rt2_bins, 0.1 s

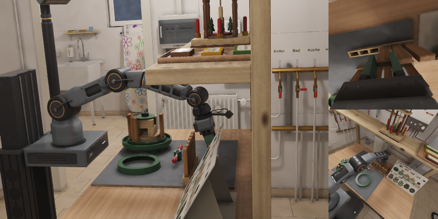R 717 -121 146, 25 0 -97, 0 -100 0, 34. Base. Camera 875 -1728 657, -20 95 -22, 98 19 -6

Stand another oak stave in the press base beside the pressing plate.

0 128 128 128 128 128 128 201 128 128 128
